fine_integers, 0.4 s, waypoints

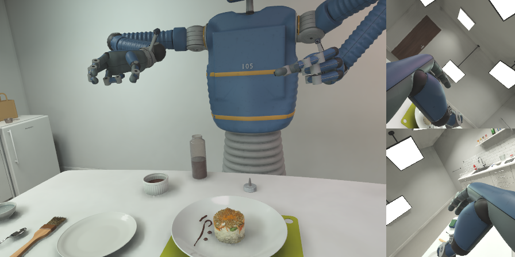R 661 -417 400, 84 30 -45, 39 -91 14, 110, tips 27 5 198, 42 141 200, 11 142 200, -18 65 107. L 602 197 392, 54 -83 -11, -83 -51 -21, 57, tips 27 -15 198, 27 -125 200, 11 -70 120, -18 -64 107. Camera 1528 185 447, -91 -33 -25, -32 95 -7
66105,-41740,39958,-25211,-6365,-15894,11031,2688,545,19821,4190,14128,19975,1069,14205,19957,-1838,6451,10662,60169,19675,39166,16664,-11525,16780,5658,2680,-1489,19808,2655,-12484,19968,1050,-6990,11986,-1834,-6442,10657

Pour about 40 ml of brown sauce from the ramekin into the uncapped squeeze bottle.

66447,-38243,30261,-25951,-8093,-12900,10670,2642,816,19820,4192,14046,19977,1070,14041,19957,-1836,6450,10561,60219,19693,39142,16640,-11522,16794,3803,2679,-3104,19811,2664,-11767,19973,1045,-6992,12049,-1845,-6430,10666
